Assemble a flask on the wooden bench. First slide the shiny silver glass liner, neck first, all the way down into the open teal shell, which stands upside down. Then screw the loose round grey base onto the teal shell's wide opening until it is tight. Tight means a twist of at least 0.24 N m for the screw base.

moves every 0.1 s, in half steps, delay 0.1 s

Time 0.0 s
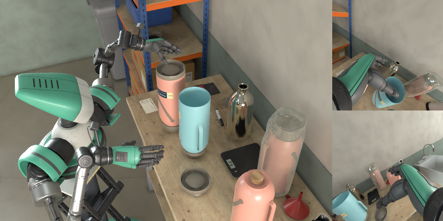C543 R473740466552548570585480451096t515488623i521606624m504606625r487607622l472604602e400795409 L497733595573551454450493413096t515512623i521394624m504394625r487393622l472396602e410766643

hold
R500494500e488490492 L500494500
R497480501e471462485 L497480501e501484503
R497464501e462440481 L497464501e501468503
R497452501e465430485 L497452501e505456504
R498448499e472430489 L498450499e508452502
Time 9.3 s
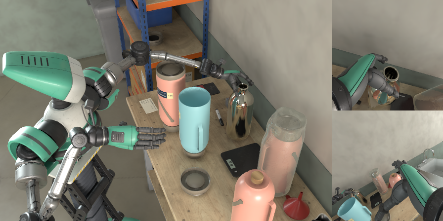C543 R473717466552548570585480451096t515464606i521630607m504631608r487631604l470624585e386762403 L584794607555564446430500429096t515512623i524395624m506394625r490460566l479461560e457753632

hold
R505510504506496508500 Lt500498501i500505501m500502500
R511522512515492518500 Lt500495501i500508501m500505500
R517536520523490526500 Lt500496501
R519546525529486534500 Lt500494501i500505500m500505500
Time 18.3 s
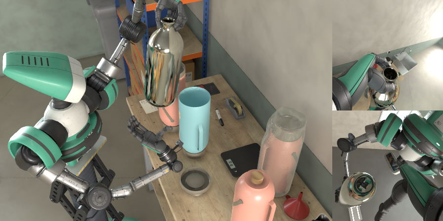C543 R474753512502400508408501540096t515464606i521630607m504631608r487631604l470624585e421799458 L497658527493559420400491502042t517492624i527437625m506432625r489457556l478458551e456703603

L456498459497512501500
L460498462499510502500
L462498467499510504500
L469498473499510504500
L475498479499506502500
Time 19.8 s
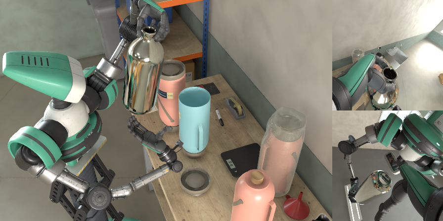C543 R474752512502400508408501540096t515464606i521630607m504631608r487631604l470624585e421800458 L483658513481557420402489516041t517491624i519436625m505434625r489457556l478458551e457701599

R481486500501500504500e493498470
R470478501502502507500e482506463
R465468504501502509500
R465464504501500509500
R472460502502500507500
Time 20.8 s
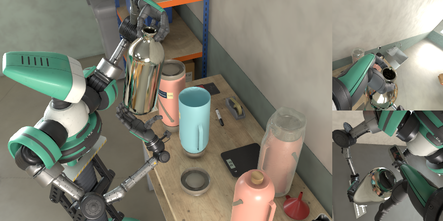C543 R467735513511401506409492541096t515464606i521630607m504631608r487631604l470624585e417800449 L483658513481557420402489515041t513490624i517436625m505433625r489457556l478458551e457701599

R509468499e514482496
R506472500
R504478499
R504482499
R504486499
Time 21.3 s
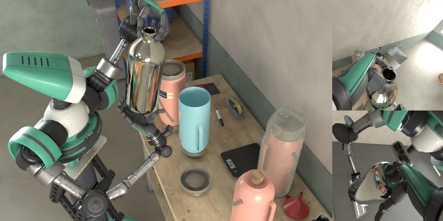C543 R469728512511401506409492541096t515464606i521630607m504631608r487631604l470624585e420796449 L483658513481557420402489516041t513490624i517436625m505433625r489457556l478458551e457701599

R502490501 Lt506457489
R500494500
hold
Rm500497503r500497503l501497504
Rm500495505r500495504l502495506
Rm500495505r500495504
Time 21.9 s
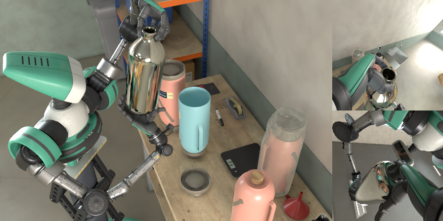C543 R469727512511401506409492541096t515464606i521630606m504629610r487630606l470623587e421796449 L483658513481557420402489515041t512490624i517436625m505433625r489457556l478458551e457701599

Rm500494504r500495504l501495505 Li503526489
Rt500504503i500497502m500498500r500496504l500499501
Rt500515510i500491506m500495501
Rt500526515i499485508m500491502
Rt501528514i499484508m500488503
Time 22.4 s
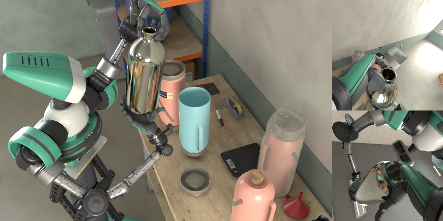C543 R469727512511401506409492541096t515469610i521627608m504626612r487623612l471618591e421796449 L483658513481557420402489515041t512490624i516436625m505433625r489457556l478458551e457701599

Rt500523511i499483509m501486505r500499501l500499501
Rt500514506i498486508r500498501
Rt500506503i498488507m502488505
Rt500499499i498490506m502489504
Rt500496497i498495503m502492503
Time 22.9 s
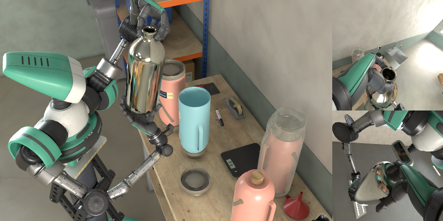C543 R469727512511401506409493541096t515481618i522622612m503622614r488621613l471618592e421796449 L483658513481557420402489516041t512490624i517436625m506433625r489457556l478458551e456701599

hold
Rt499505502i499491505m502489505r500495503l501495504
Rt500509504i499490505m501489505r500494504l501495505
Rt500510505i499490505m501489505 Lt506457489i503527489
Rt500511504i499490505m501489504r500497502l500497502
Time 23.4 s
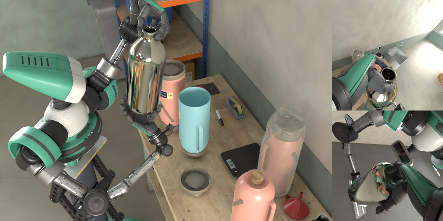C543 R469727512510401506409493540096t515479617i521619614m504618617r488616616l472613595e421796449 L483658513481557420402489516041t511490624i517436625m506433625r489457556l478458551e457701599

Rt501511504i499489505m501488504
R500496500501500504500t501513505i499488506m501488504r500498501l500498501 L499500502i498523491m498519492
R502494507499496510500t501513505i498487506m501487504l500499501 L515500513500496506500i497521491
R505490516497490516500t501514504i498485506m501486504r500498502 L533502529498490514500
R508484521497486522500t500515504l500499501 L551506544493486521500
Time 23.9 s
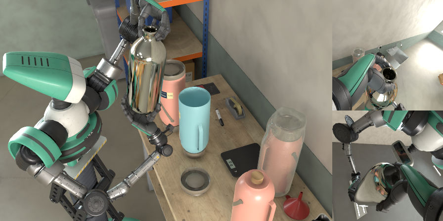C543 R469727513513401508408491539096t516483619i522618616m504615619r488613617l472610598e421796449 L485658515481556420402485513040t512489624i526437625m505432625r489457556l478458551e457702599

R507476525495484530500t499516505i498484506r500499501 L564508556491484527500t507458489i495519492m500519492e503512518
R503468524490482537500t498517505m501487504 L574512566489484534500
R496458518487482542500t498519505i498484506 L576514572485482539500
R495450509482484544500 L570518569483484541500i496522491
R494442504480486542500t497521505i498482506m502486503 L561518566481486540500
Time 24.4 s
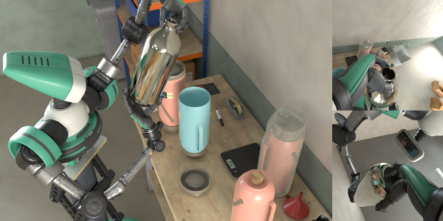C543 R470721520539410521410467527096t517483620i522617616m503614621r488612619l472610598e417797443 L505660532480541411409459501039t513488624i525436626m505432625r489457556l478458551e459705602

R493440502479488539500 L550522560477488539500
R492438499475490538500t497523505i498481507m503485503e489466448 L542524558476490536500
R492436499474494536500e494454448 L534526553474494534500
R492434499473496533500t497525505i498480507m503484503e496450453 L525526546473496533500t507459489i494521492m499520492
R492434498471498531500 L518526535471498531500
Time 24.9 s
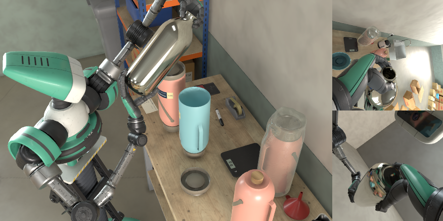C543 R469707520562435544422445529096t517483620i522617617m503614621r488612619l472610598e414787429 L518665548480513403427432506039t514488624i527437625m506432625r489457556l478458551e463714609

R492434493471500531500t497526505i498479506 L515526524472500529500
R490434491474502529500 L511524512474502528500
R489434488476504528500 L506522500476504528500
R488434486477508526500 L502518486479506527500
R486434485479510525500 L499514477479508527500
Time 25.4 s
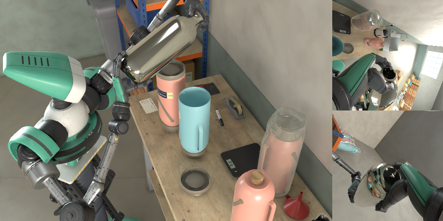C543 R466691518575465556438435544096t517483620i522616617m504613621r488612619l472610598e412768418 L523671554480484403447419524039t515488624i528438625m506432625r489457556l478458551e465725616

R487436483481510526500 L495512469481510526500t507459489i493521491
R487440483484510524500 L493510464486510525500
R487444481488510524500 L490510459488510524500
R488448484490510524500e464420487 L489510456488510524500
R492454485490512524500e468430494 L488514458490510524500t508459489i493522490e503510503
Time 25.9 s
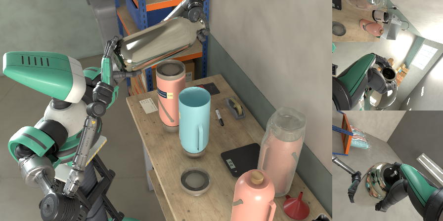C543 R461676513584491553457431558096t517483620i523616617m504613621r488612619l472610598e403743411 L524675546479466408467414540038t515488624i527438625m505432625r489457556l478458551e468730616

R494460487493510523500t496526505i497479507m503483503e475442500 L488516458492512525500e501508503
R497466489495510523500 L489520461494512525500
R503472490496512524500 L491524463496512526500
R505474491496512524500 L491526463498512525500t506462489i500523490
R507478492496512524500 L489528463498512525500
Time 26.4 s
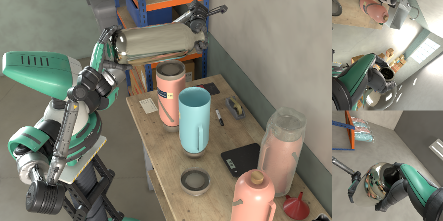C543 R459668510588511546475428564096t518483620i522616617m504613622r488612619l472610598e398732412 L523680537479456412488412546035t516485624i520438624m504433625r489457556l478458551e469732616

R507480492498512525500 L488530460498514527500i497521491
R507480490498514525500 L488530458500514527500i491514494m500520491
R509480486498516525500t494527505i497479506 L485530455502514526500
R508482482500516525500 L482528452500514525500t504467490i496516493m500521491
R509484480500516525500 L479528449500516525500
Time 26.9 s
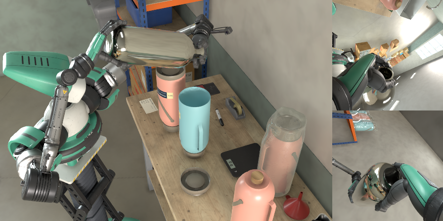C543 R460663507588531536499426567096t518483620i522616617m504613622r488612619l472610598e396722416 L522690527480451415513413547029t518481623i525443623m505433625r489457555l478458551e471735615

R509484478500516525500 L477528447502516526500
R509484473502516526500 L473526447502516526500
R509484473502518526500 L470524448502516526500
R508486475501516523500 L471520453501516523500e509500484
R507490479502514520500 L474514462502514520500t502467490i494514494
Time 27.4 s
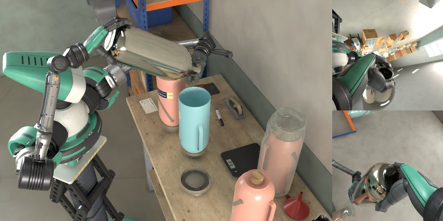C543 R461658500582552525527428563096t517483620i522616617m504613622r488612619l472610598e394712421 L517699512481448417541419541028t518482623i526444623m505433625r489457555l478458551e475738610

R505494483501510515500 L479508472501510515500
R504498487501508511500 L483504480501508511500
R504500493 L489498488
Lt502467490i498517493m501521491
R505502497 L494492500
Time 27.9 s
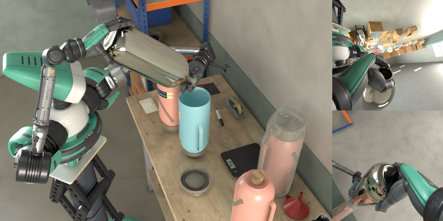C543 R461657497578559521538429560096t517483620i522616617m504613622r488612619l472610598e393710423 L514703506481448417550422537029t517481623i522442623m504433625r489457555l478458551e476738608

R504502499497502501500
hold
L494492498t501467490i497516493
R504502493499504504500 L490496493501502504500
R504500487499508508500 L486500485501504509500
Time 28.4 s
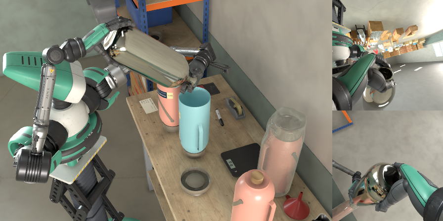C543 R461657497578559521538430560096t517483620i522616617m504613622r488612619l472610598e393710423 L513703506480447417551422537028t517481623i523443623m506433625r489457555l478458551e476738608

R505498483500510513500 L479506474500508513500
R507496479501512517500i497478506m503484502e491480514 L473512466501510515500t500467490
R507496473502514521500e488476517 L467516458504512520500
R507496466503516524500 L461520452505514525500
R507498464503518524500 L456522448505516525500t499467490i497515494
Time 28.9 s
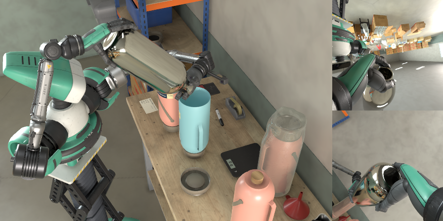C543 R461655491571569516552434554096t516483620i522616617m504613622r488612619l472610598e391705426 L508708497481447418564430530028t517482623i523443623m506433625r489457555l478458551e479740604

R506498462502518526500 L453522449503516524500
R506498462502518526500 L453520451505516525500
R506500460503518524500 L450520453505516525500e509502478
R504502461503518524500 L448518454505516525500
R503504459502518526500 L448516454505516523500
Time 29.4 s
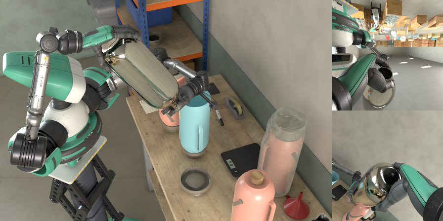C543 R461655481556582510572445542096t516483620i522616617m504613622r488612619l472610598e390700432 L496716484481446418582445517029t517481623i523443624m506433625r489457555l478458551e482743598

R501504458503516524500 L445516455505516523500
R501506456503516524500 L444516457505514523500
R499508456503516524500 L444514459505514523500t498467491
R498508460503516524500i496477506 L445512461505516523500
R497508463502514521500 L450508467504514520500
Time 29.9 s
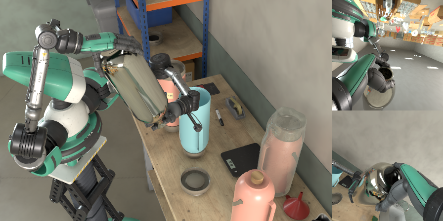C543 R460655470539592508587460529096t516483620i522616617m504613622r488612619l472610598e390695439 L482722472480446418593463503029t517482623i523443624m506433625r489457555l478458551e485747590

R497508470501512517500 L458504474503510516500e505502477
R498508479500510515500 L468500481503508511500
R499508485499506510500 L477498486502506507500
R501508492 L487496494
R501508496499502504500 Lt497467490i498514494
